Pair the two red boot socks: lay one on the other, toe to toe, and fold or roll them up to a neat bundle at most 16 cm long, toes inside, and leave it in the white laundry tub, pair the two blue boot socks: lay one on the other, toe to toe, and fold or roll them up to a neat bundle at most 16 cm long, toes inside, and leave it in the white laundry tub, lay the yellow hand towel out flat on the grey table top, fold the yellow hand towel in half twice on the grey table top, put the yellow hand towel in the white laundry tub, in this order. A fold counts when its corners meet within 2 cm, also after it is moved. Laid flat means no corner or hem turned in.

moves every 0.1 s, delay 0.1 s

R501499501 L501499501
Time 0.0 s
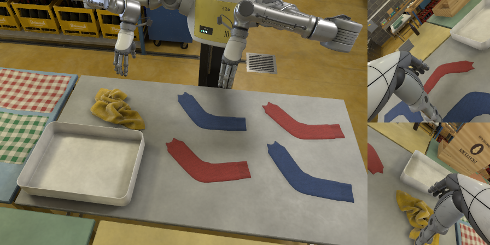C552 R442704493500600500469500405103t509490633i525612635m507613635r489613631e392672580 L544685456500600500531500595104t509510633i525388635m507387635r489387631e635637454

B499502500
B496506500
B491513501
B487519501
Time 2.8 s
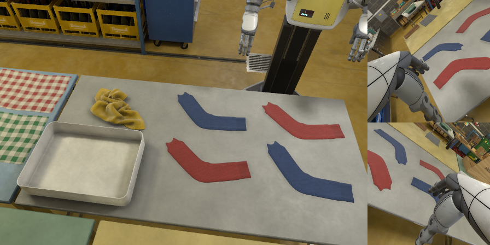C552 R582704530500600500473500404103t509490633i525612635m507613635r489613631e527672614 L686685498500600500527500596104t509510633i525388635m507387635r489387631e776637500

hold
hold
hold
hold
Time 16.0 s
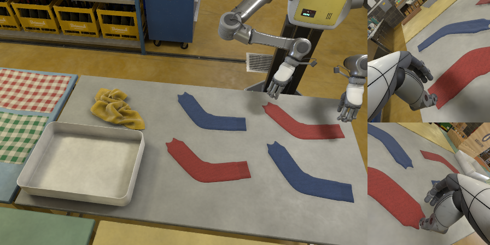C552 R618741486499600500432500427037t514525634i525578635m506579635r489581631e558690549 L682741454500600500517501599038t514475634i524422635m506420635r489419631e775694498

R503527500499499501500 L504527500m500501500
R504537499498499502500 L505537498498500501500
R504538499498499502500e508520500 L505539499497500501500
R503533500498499501500e506516501 L504533500
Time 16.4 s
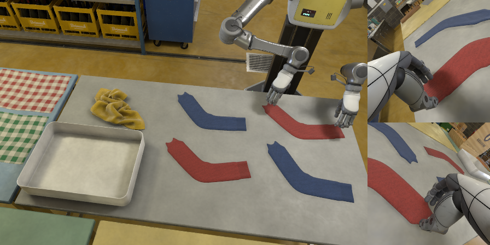C552 R619754485498600499432498426041t514522634i525580636m506580636r489581631e560696549 L684754453499600498517502599042t514478634i525421635m506420635r489419631e776701501

R501523501 L502524501
R500515501 L500515501
R500508501 L499507501
L500505501e498500499
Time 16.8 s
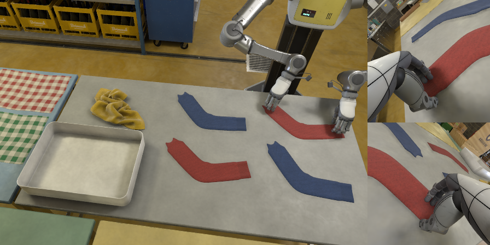C552 R620762485497600497433496426041t514522634i525580636m506580636r489581631e562701550 L685762453499600496517504599042t514478634i525421635m506420635r489419631e776707503

Rm500500499
hold
Ri500499499
R500504501t500499500 L500503501
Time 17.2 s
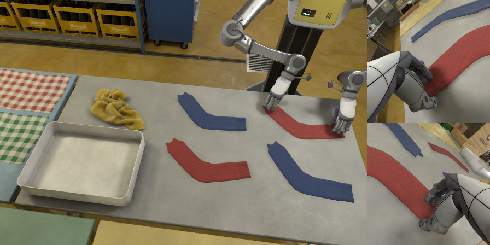C552 R620762485498600498433497426041t514522634i525580636m506580635r489581631e562702550 L685762453499600497517503599042t514478634i525421635m506421635r489419631e776706503

R500502501 L500502501
R500501501 L499501501
Rm500500501
Rt500499501
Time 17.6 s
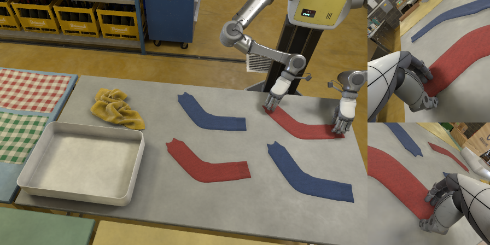C552 R620763485498600498433497426041t514522634i525579635m506580635r489581631e562702550 L685762453499600497517503599042t514479634i525421635m506421635r489419631e776706503

Ri500501501
hold
Rt500502500i500498500m500496500r500496500 L500501501t501496500i500503500m500503500r500504500
Rt501505500i500494500m500494500r500495500 Lt501495500i500505500m500505500r500505500
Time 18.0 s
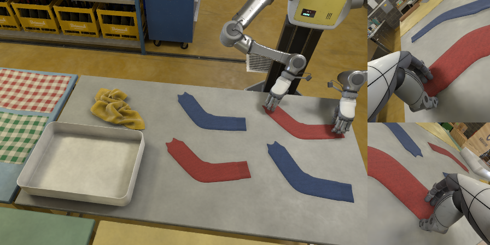C552 R620762485497600498433497426040t514523634i525579636m506579636r489580631e562702550 L685762453499600497517504599041t514478634i525421635m506421635r489420631e776706503

Rm500494500r500495500 Lr500505500
Rt501505500i500495500m500494500r500495500 Lt501495500i500505500m500505500r500505500
Rt501505500i500494500m500494500r500495500 Lt501495500i500505500m500505500r500505500
Rt501506500i500495500m500494500r500495500 Lt501495500i500505500m500505500r500505500
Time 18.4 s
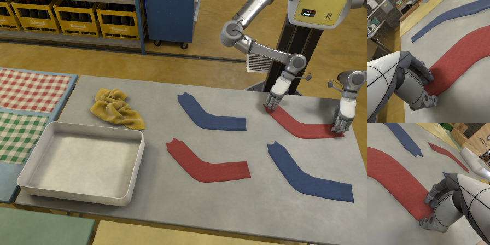C552 R620762485497600498433497426031t514525635i525573636m506572636r489573631e562702550 L685762453499600497517504599032t514475634i525427635m506427635r489427631e776706503

Rt501506500i500495500m500494500r500495500 Lt501495500i500505500m500505500r500505500
Rt501507500i500494500m500494500r500495500 Lt501494500i500505500m500505500r500505500
Rt501507500i500494500m500494500r500495500 Lt501494500i500505500m500505500r500505500
Rt501508500i500494500m500494500r500495500 Lt501494500i500505500m500505500r500505500
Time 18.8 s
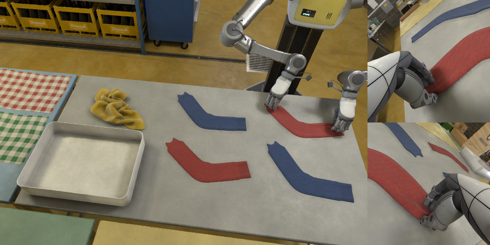C552 R620762485498600498433497426019t515529635i525566636m506564636r489567631e562702550 L685762453499600497517504599021t515471635i525433635m506433635r489433631e776706503

R499502500t501508500i500494500m500494500r500495500 Lt501494500i500505500m500505500r500505500
Rt502509499i500494500m500494500r500495500 Lt501493500i500505500m500505500r500505500
Rt502509499i500494500m500494500r500495500 Lt501493500i500505500m500505500r500505500
Rt501508499i500494499m500494499r500495500 Lt501492499i500506500m500505500r500505500
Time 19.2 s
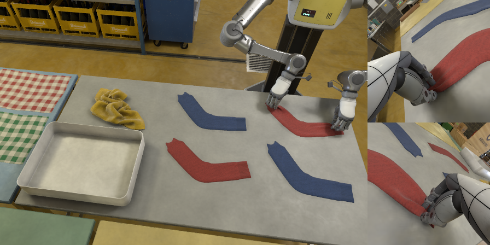C552 R620762485497600498433496426004t516537635i525558636m506556636r489560632e562702550 L685762453499600496517504599009t516465635i525439636m506440635r489439632e776706503

Rt501506500i500494499m500495500r500495500 Lt501492499i500506500m500505500r500505500
Rt501507500r500494500 Lt501493499i500506499m500505500r500506500
Rt501509497i499495498m500497498r500495500 Lt501493500i500506499m500506500r500505500
Rt503524491i497487495m499492496 Lt501491497i499505498m500503498
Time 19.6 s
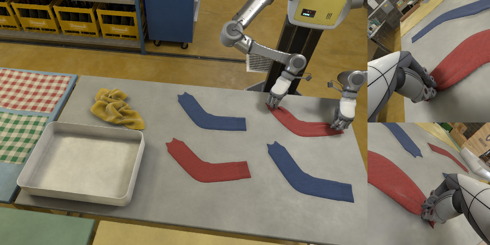C552 R619762485497600497433496426000t517540636i525554636m507553636r489554632e562702550 L684762453499600496517504599000t517461635i525445636m506444636r489446632e776706503

Rt505536483i494481491m499488494 Lt503476491i496513495m500507496
Rt505540481i493479490m499487494 Lt505463483i494519491m499512494
Rt505539481i493481491 Lt506459481i494521490m499513494
Rt505539481 Lt505459480
